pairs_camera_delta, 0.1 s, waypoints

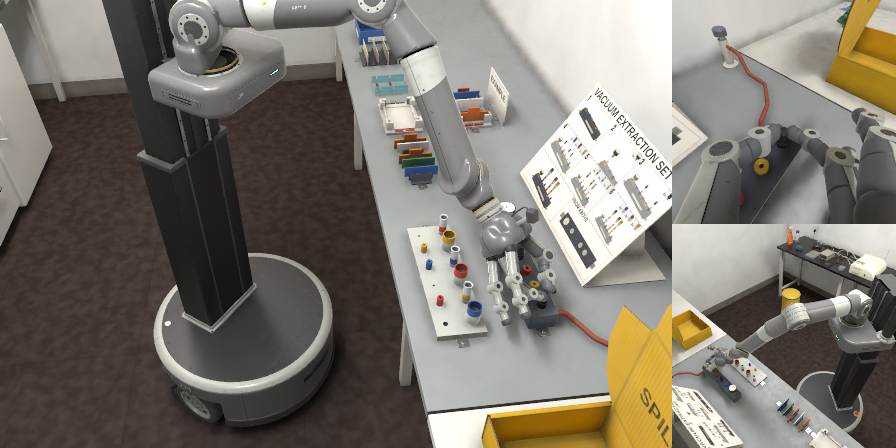R 416 130 1214, 55 83 -10, -75 44 -49, 6, tips 0 -16 175, 30 97 175, 0 13 178, -30 96 176. Base. Camera 1006, -3 -75 -67

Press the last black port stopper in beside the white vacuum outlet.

position x=+1 y=+14 z=+13 grip=-6 thumb thumb_x=+0 thumb_y=+27 thumb_z=-15 index index_x=+0 index_y=-2 index_z=+0 middle middle_x=+0 middle_y=-41 middle_z=-26 ring ring_x=+0 ring_y=-1 ring_z=+0 | base forward=+0 left=+0 turn_left=+0.0
